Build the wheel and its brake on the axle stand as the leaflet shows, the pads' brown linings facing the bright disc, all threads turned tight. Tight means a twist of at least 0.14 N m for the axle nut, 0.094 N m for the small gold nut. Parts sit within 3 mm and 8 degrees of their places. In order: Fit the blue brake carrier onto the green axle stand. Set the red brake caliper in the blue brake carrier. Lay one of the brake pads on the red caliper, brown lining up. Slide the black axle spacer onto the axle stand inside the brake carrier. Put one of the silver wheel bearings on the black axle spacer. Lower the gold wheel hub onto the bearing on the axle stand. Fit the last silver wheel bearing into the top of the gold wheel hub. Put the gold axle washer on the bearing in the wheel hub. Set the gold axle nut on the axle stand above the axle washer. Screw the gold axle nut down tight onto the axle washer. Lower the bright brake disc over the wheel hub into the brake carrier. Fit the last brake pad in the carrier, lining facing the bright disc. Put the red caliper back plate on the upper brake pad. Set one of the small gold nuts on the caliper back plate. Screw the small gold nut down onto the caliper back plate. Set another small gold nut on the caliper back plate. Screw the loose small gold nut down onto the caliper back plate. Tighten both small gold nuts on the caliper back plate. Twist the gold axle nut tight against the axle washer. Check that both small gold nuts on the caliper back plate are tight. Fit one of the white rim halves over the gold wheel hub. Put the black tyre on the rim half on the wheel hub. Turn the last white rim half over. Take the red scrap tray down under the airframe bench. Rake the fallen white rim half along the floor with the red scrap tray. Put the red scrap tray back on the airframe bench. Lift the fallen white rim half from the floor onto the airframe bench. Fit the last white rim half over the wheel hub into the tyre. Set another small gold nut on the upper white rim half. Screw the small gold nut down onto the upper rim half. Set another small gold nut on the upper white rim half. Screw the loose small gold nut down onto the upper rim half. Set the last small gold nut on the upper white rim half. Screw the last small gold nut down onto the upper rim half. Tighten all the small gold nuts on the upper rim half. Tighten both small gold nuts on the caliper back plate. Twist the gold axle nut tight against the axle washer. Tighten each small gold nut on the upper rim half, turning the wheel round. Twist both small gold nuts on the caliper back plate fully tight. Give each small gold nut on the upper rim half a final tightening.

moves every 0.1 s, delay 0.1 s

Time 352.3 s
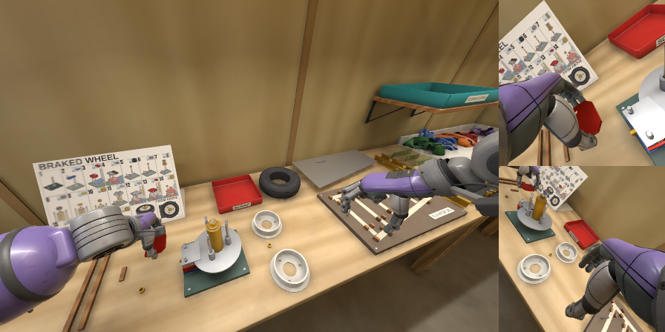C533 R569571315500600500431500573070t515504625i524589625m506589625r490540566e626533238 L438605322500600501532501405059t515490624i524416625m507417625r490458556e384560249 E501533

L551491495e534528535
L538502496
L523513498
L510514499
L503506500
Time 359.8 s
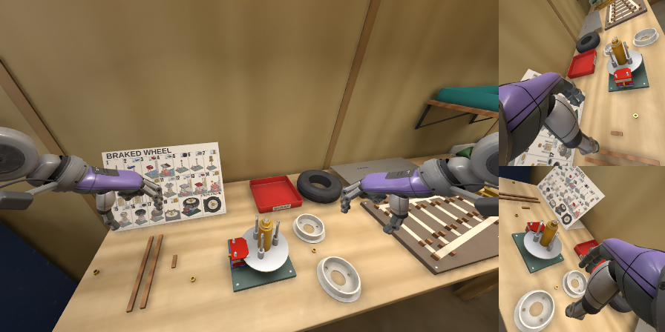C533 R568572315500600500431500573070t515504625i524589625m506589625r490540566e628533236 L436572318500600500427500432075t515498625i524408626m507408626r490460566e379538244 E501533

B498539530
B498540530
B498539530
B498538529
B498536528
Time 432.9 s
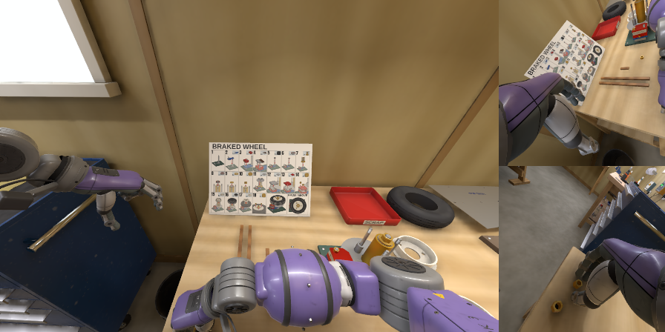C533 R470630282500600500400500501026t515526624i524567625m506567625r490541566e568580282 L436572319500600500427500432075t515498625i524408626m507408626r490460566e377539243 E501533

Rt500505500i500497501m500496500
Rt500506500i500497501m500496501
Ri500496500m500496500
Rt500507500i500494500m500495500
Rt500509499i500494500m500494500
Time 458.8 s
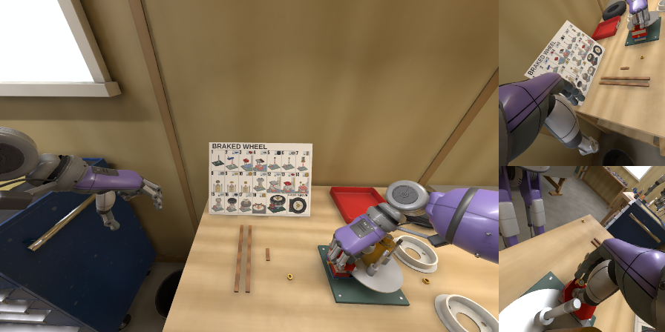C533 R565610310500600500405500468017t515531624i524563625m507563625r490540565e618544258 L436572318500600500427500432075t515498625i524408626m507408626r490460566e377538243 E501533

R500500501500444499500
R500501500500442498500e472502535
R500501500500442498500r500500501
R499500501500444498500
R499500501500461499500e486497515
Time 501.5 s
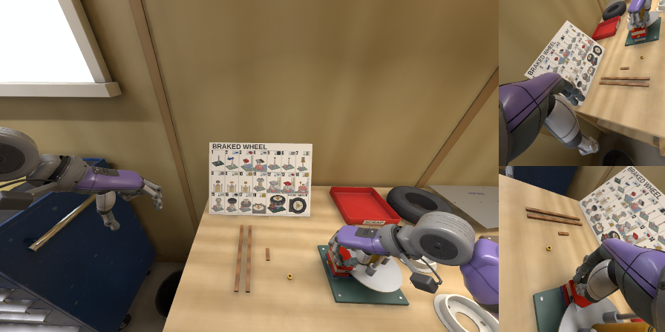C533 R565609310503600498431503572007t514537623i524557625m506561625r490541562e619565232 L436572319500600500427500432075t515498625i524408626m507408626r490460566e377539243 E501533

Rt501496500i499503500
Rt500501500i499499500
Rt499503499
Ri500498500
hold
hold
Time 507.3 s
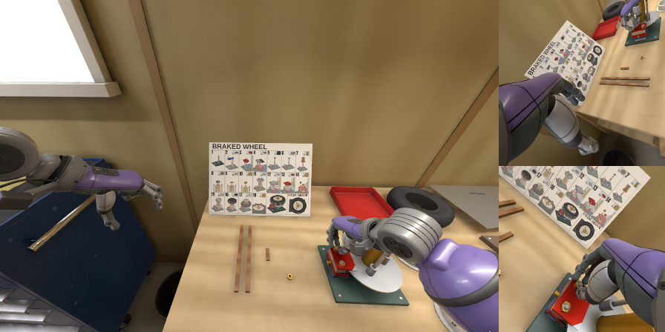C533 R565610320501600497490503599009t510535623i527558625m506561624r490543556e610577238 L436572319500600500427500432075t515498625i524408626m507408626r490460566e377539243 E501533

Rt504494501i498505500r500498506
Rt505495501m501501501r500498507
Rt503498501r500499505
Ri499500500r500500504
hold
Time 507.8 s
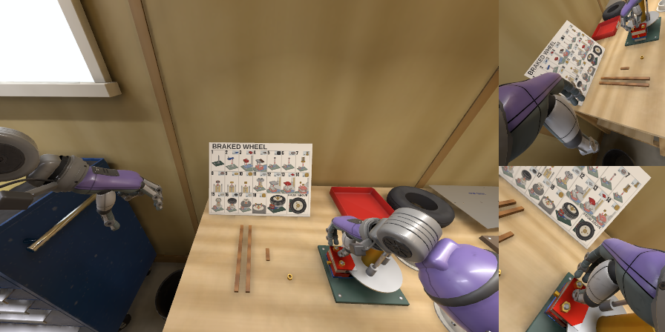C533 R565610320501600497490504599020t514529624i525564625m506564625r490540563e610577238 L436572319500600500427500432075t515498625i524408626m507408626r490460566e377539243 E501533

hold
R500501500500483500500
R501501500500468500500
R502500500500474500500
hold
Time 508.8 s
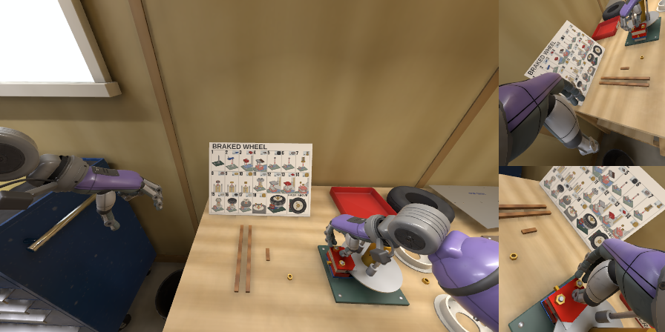C533 R565610320502600497460504591018t514530624i524563625m506563625r490541566e614572238 L436572319500600500427500432075t515498625i524408626m507408626r490460566e377539243 E501533

Rt500505500i500496500m500494500
Rt500504500i500496500m500494500
Rt499500500i500496500m500494500
Rt500501499i500499500m500496499
Rt501507498i499498499m500497498
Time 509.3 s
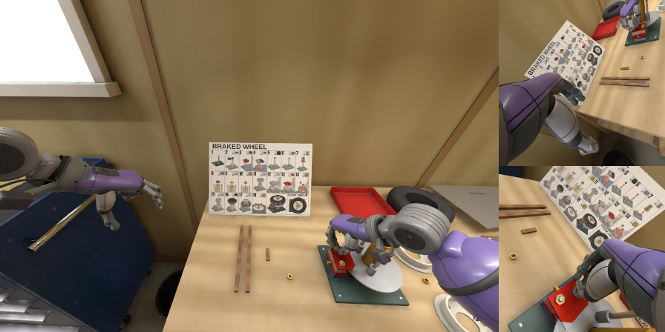C533 R565610320502600497460504591008t515534625i524558626m507555626r490541566e614572238 L436572319500600500427500432075t515498625i524408626m507408626r490460566e377539243 E501533

Rt501513496i499496498m499496497r500500497
hold
Ri499495499r500500497
Rt501510497r500500497
Ri499495498
Rr500500497
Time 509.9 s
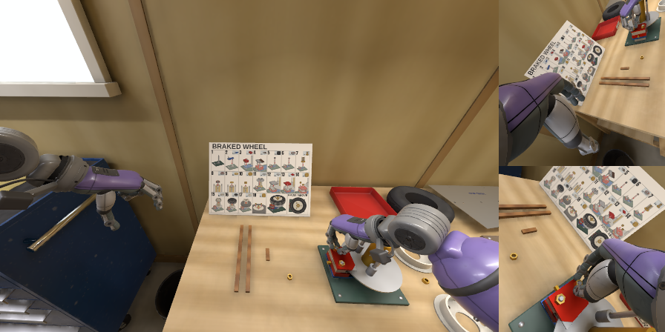C533 R565610320502600497460504591005t515536624i524558626m506554625r490541562e614572238 L436572319500600500427500432075t515498625i524408626m507408626r490460566e377539243 E501533

hold
R500500500500501500500t501512496i498494498m500496498r500501497
R500500500500505500500t502518493i498491497m500493497
R499500500500512500500t502519493r500501498
R499500501500522500500r500501499
R499500500500532500500t502520492i497490496m500492496r500501499e483523502
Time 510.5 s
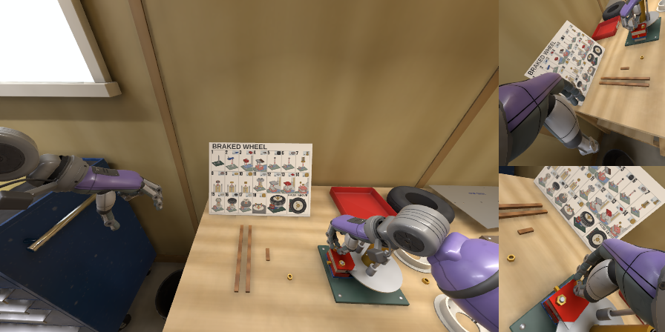C533 R565610320502600496467504594003t515537624i524557625m506554625r490542557e614573237 L436572319500600500427500432075t515498625i524408626m507408626r490460566e377539243 E501533

R499500500500538500500t502523491i497489496m500491495
R499500501501538500500t502526489i497488495m499490494
R498500501501526500500t502527488i497487495m499489494
hold
hold
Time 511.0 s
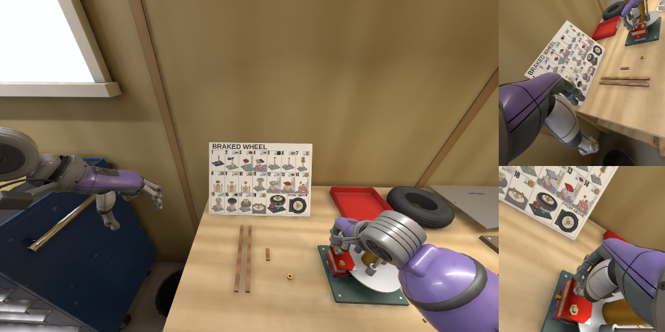C533 R565610320500600497523503597003t515537624i524557625m505553625r490543556e604584240 L436572319500600500427500432075t515498625i524408626m507408626r490460566e377539243 E501533

hold
Rt502520492i498490496m500492496
Rt501507498i499497499m500497499
Rt500499500i500501500m500501500
Rt500499500i500501500m500502500
Rt500499500i500502500m500502500
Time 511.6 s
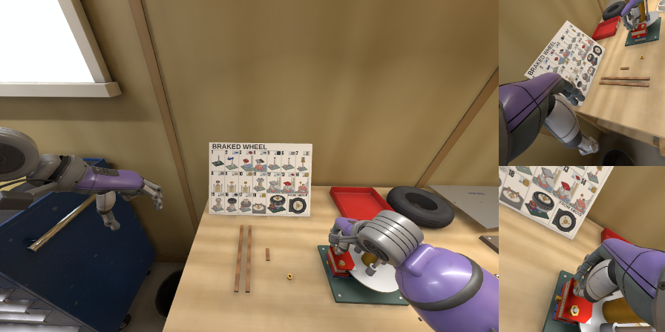C533 R565610320500600497524503597005t515535624i524558625m506554625r490543556e603584241 L436572319500600500427500432075t515498625i524408626m507408626r490460566e377539243 E501533

Rt500499500i500503500m500503500
R500500500t500496499i500506500m500508500r500499502
Rt500495499i500504500m500510500r500499505
Ri500502500r500498506
Rt500499500m500502500r500498506
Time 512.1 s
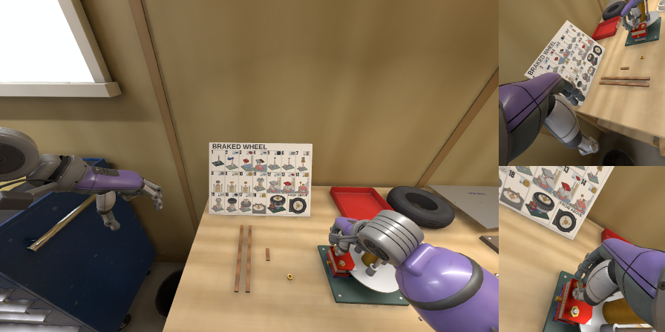C533 R565610320500600497524503597017t514531624i524564625m506562625r490542558e604584241 L436572319500600500427500432075t515498625i524408626m507408626r490460566e377539243 E501533

Rr500499505
hold
hold
R500500500499496500500r500500501
R500501499499493500500
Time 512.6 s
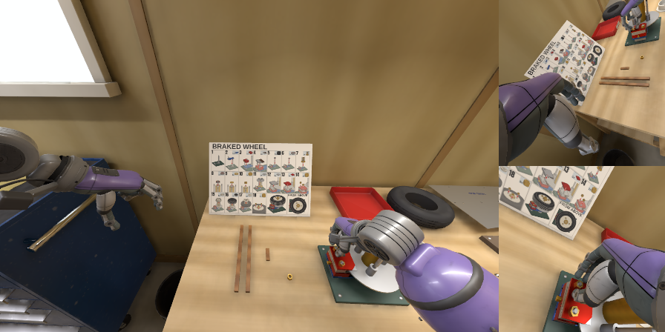C533 R565610320500600497524503597019t515530624i524564625m506564625r490540565e604584241 L436572319500600500427500432075t515498625i524408626m507408626r490460566e377539243 E501533

R500500500500494500500
hold
R500500500m501500500
hold
Rt500501500i500498500m500498500
Rt500503500i500496500m500496500
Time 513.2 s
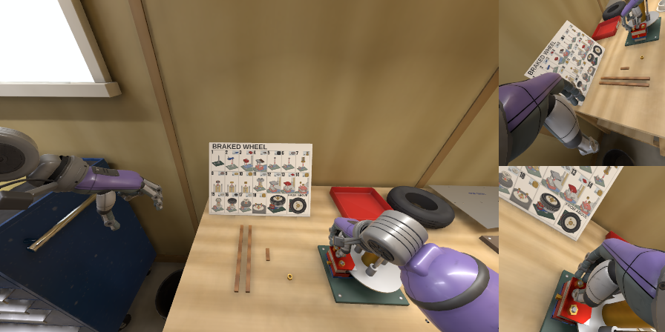C533 R565610320500600496517504598019t515530624i524564625m506564625r490540566e605583240 L436572319500600500427500432075t515498625i524408626m507408626r490460566e377539243 E501533

Ri500496500m500496500
Rt500503501i500496500m500501500
Rt500503500i500496500
Rt500504500i500496500
Rt500505500i500500499
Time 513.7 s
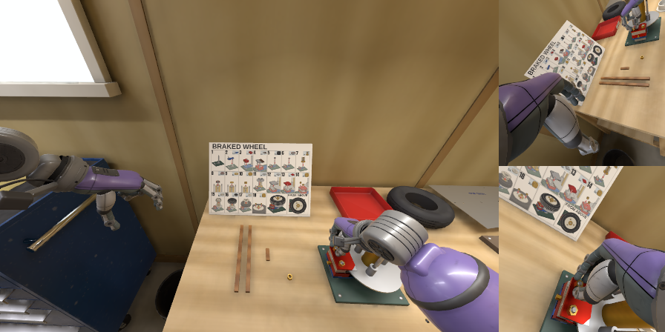C533 R565610320500600496517504598013t515534624i524559625m506564625r490540566e605583240 L436572319500600500427500432075t515498625i524408626m507408626r490460566e377539243 E501533

Rt501500500i500498500m500499500
Rt501505498i499495499m500497499r500500499
Rt501509496i498492498m500494498r500500497
Rt501513495i498491496m500493497
Ri498492497r500500497
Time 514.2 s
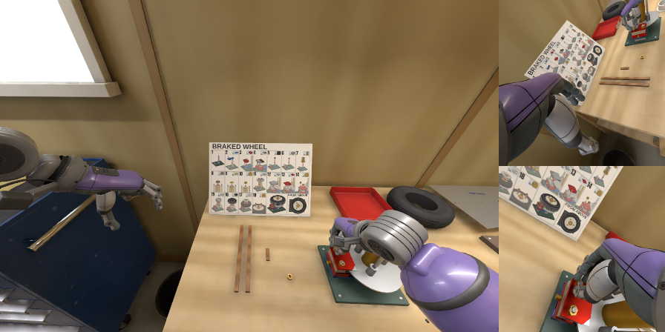C533 R565610320500600497517503598010t515536624i524558626m507563625r490540564e605583240 L436572319500600500427500432075t515498625i524408626m507408626r490460566e377539243 E501533

Rr500500497
Rm499494498
Ri499491497r500500497
R500500500500501500500t502515495i499490497m499492497
R501500500500506500500t503524490i498486494m499488495r500501497
R502500501500512500500t503525489i497485494m499489495
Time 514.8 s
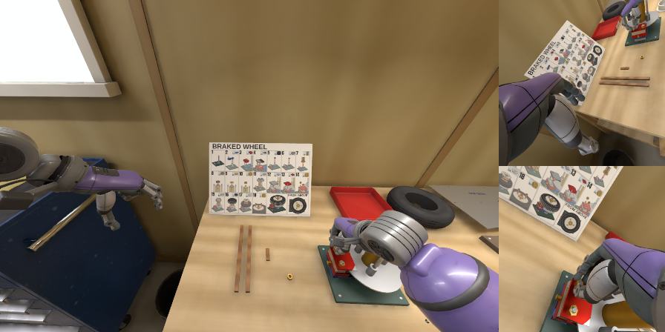C533 R565610320500600497517503598009t515536624i524558626m506561624r490540559e605583240 L436572319500600500427500432075t515498625i524408626m507408626r490460566e377539243 E501533

R501500501499522500500t503525489i496483493m500495498r500501498
R501500502499532500500t503525489m500497499r500501499
R501500502500538500500i496483493r500501499
R501500502500538500500r500501499
R501500501500526499500
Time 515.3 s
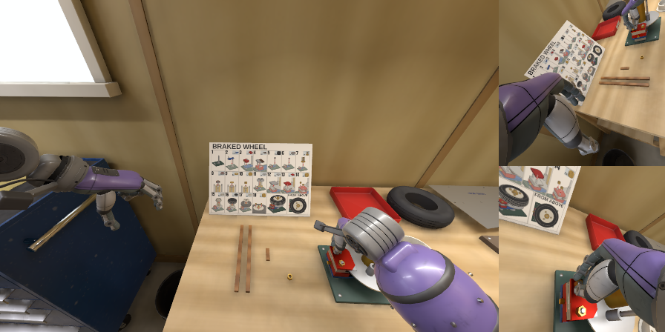C533 R565610320498600497557504582004t514538623i524557626m505555622r490542557e595590246 L436572319500600500427500432075t515498625i524408626m507408626r490460566e377539243 E501533

R501500501500510499500
R502500501
Rt507525489r500501500
Rt506519492i497488495m500497499
Rt502507498i499496499m500499500r500499500
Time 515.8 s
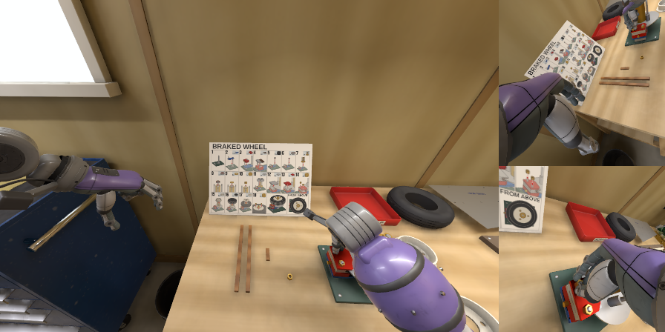C533 R565610320498600498574503567004t512538623i524557626m505556622r490543556e589593250 L436572319500600500427500432075t515498625i524408626m507408626r490460566e377539243 E501533

Rt500499500i500501500m500501500r500499500
Rt500499500i500502500m500502500
Rt500499500i500503500m500503500
Rt500499499i500503500m500503500
Rt500498499i500504500m500503500
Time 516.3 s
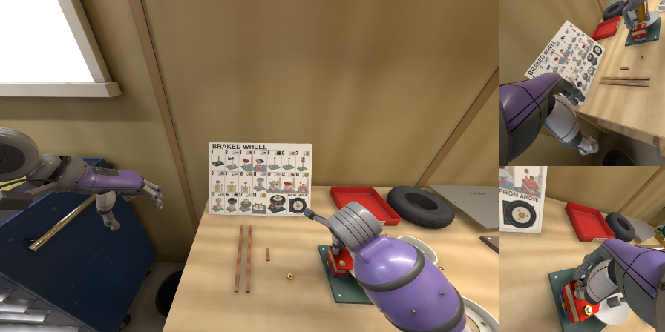C533 R565610320498600498574503567009t512534624i525559626m505558622r490542556e589593250 L436572319500600500427500432075t515498625i524408626m507408626r490460566e377539243 E501533

Rt500498499m500501500
Rm500499500
Rm500498500
Rt501499501i500501500m500501502r500499504
Rt502498501i499501500m501503502r500498506
Rm501504502r500498507
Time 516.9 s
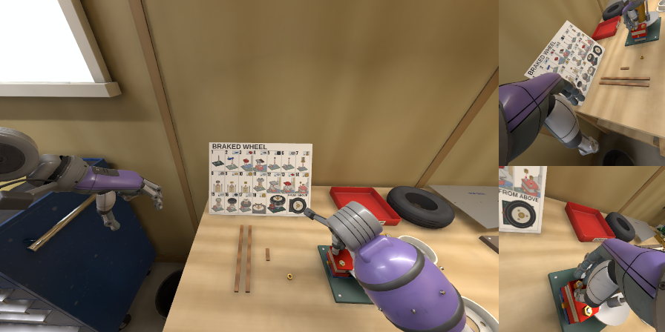C533 R565610320498600498574503567015t512531623i525563626m505559623r490542557e589593250 L436572319500600500427500432075t515498625i524408626m507408626r490460566e377539243 E501533

R500500500500498500500t502499501r500499506
R499500499500488500500m500502501
R499500499500478500500e521490488
R499500499500483501500
R500500499500493501500
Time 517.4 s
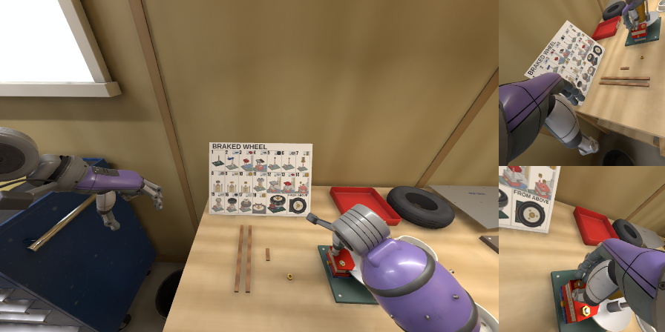C533 R565610320498600497562503578019t515530624i524564626m506563625r490540565e593591247 L436572319500600500427500432075t515498625i524408626m507408626r490460566e377539243 E501533

hold
hold
Rt500503500i500497500m500498500r500500501
R500500500t500506500i500494500m500495500
Ri500494500
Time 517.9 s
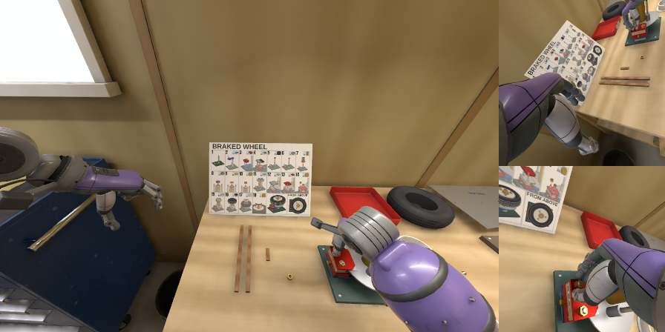C533 R565610320498600497557504582018t515530625i524563626m506563625r490540566e595590246 L436572319500600500427500432075t515498625i524408626m507408626r490460566e377539243 E501533

Rt500505500i500494500m500495500
Rt500505500i500499500m500495500
Rt500501500i500497499m501500500
Rt501506498i499495498m500499499r500500499
Rt501511496i498493498m500497498r500500497
Rt501510496m500496498
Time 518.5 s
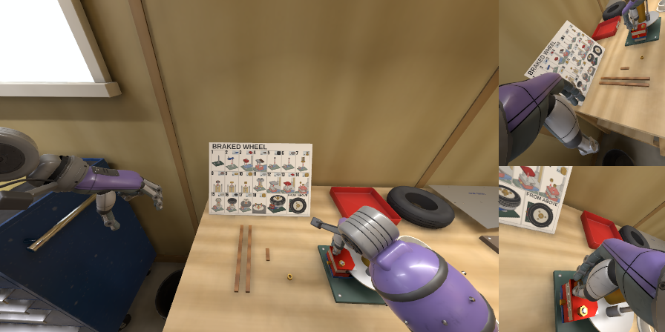C533 R565610320498600497557504582007t515536625i524558626m506558625r490540566e595590246 L436572319500600500427500432075t515498625i524408626m507408626r490460566e377539243 E501533

Rt501510497i499492498m500495498r500500497
Rt501510497i499492497r500500497
Rr500500497
Rr500500497
R500500500500502500500
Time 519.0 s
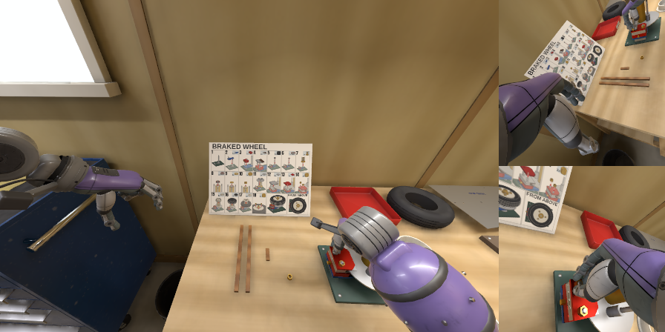C533 R565610320498600497557504582005t515537624i525557626m506556625r490540561e595590246 L436572319500600500427500432075t515498625i524408626m507408626r490460566e377539243 E501533

R500500501500510500500i498493498r500501497
R499500501500518500500
R499500501499519500500e491501515
R495498504500514500500t502511496r500501499e515477524
R497499502500512500500t504513496i498493497m500495498e538450531
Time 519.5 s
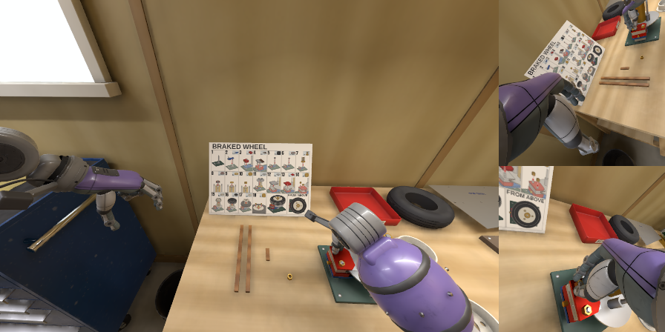C533 R565610320497600497572504569005t514537624i524556626m506557625r490541557e591591250 L436572319500600500427500432075t515498625i524408626m507408626r490460566e377539243 E501533

R501500500500514500500t505511497i498494498r500501499e535448530
R501500500500514501500t505512497m500493497r500501499e520459525
R500500500499513501500t505514495m499493496e511466522
R501500500499513501500t505514495i499495498m499492496e507468521
R501500500500514500500e503472519
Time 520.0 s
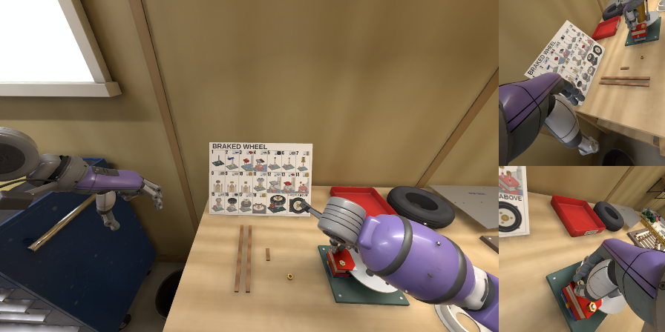C533 R564610320497600498586503550004t514538624i524555625m506559626r490543556e604570264 L436572319500600500427500432075t515498625i524408626m507408626r490460566e377539243 E501533

R500500500500517500500t504512496i499495498e499471522
R500501500499528500500t503514495e493463530
R501500501499539501500i498494498m500492497e487462533
R501500501500548500500e483468530
R501500501500553500500e481479524
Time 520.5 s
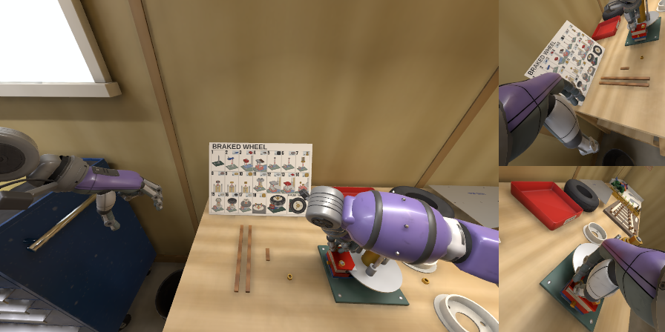C533 R564610320496600499599504509003t515538624i524555625m505557625r490543556e602553277 L436572319500600500427500432075t515498625i524408626m507408626r490460566e377539243 E501533

R501500501499542500500e487489514
R501500501499521500500
hold
hold
Rt502510497i499496499m500495498
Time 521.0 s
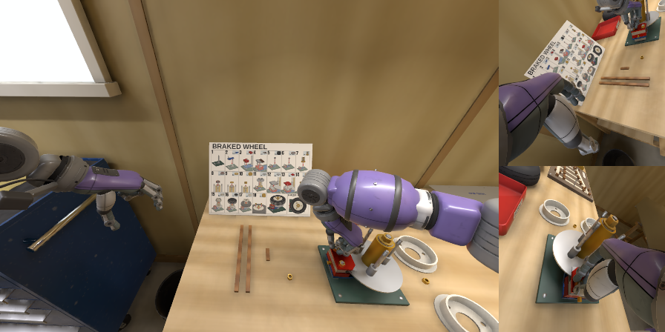C533 R565610321497600501589503455003t515537624i524555625m505557625r490543556e596547284 L436572319500600500427500432075t515498625i524408626m507408626r490460566e377539243 E501533

Rt501503499i500499499m500499499
Rt500499500i500501500m500501500
Rt500499500i500502500m500501500
Rt500499500i500502500m500502500
Rt500498500i500503500m500503500
Rt501494500i500508500m500506500r500499502
Ri500507500m501506500r500499505
